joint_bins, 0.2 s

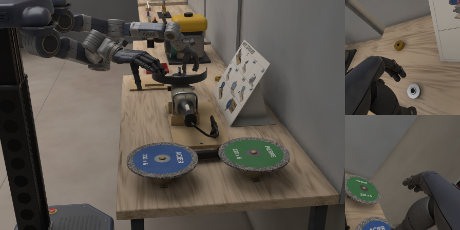R joints -45 66 77 133 -28 -64 -48, 456 -380 299, 46 -32 -82, 68 -47 57, 96, tips 15 -12 123, 21 106 124, 4 106 125, -13 107 122, -28 104 102. L joints 32 75 -79 57 39 -77 68, 673 298 114, -3 -1 -100, -76 -65 4, 59, tips 15 -10 125, 24 -84 125, 6 -84 125, -10 -40 66, -21 -39 60. Torso joints 621. Base. Camera 417 -1705 738, 7 92 -39, 100 -9 -2

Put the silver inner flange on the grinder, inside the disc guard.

128 128 128 128 128 128 128 255 128 128 128 128 128 128 128 128 128 128 128 128 128 128 128 124 121 127 106 116 136 144 157 128 128 128 128 128 128 128 128 128 128 128 128 128 128 128 128 128 128 128
